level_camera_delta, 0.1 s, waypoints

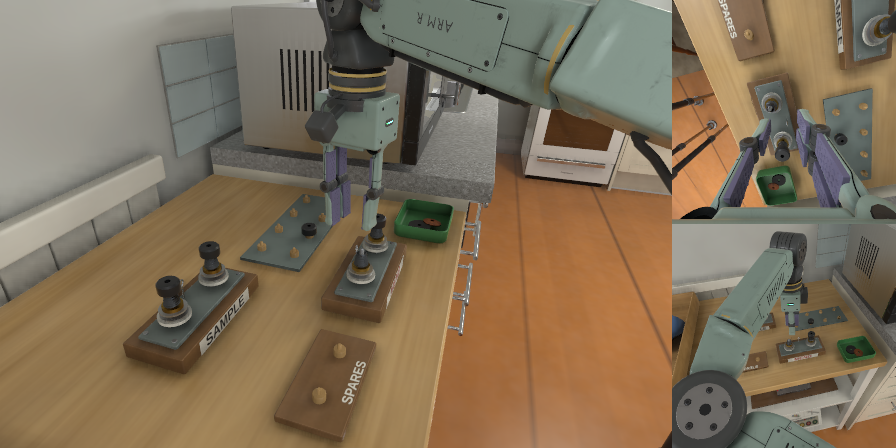R 25 248 493, 0 100 0, -84 0 54, 33. Camera 369, 0 48 88, 100 -1 0

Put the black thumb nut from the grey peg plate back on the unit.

R464514572500500501500
